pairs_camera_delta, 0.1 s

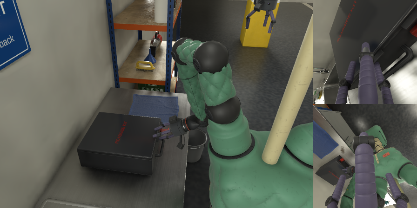R 475 -343 1090, 0 83 56, 99 9 -13, 102. L 6 151 1183, -85 34 40, 39 -10 92, 45. Camera 927, 0 -83 -56

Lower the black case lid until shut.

R: position x=+0 y=+0 z=+1 | L: position x=+0 y=+6 z=+4 rotation rx=+0.1 ry=-0.2 rz=+0.1 grip=-1
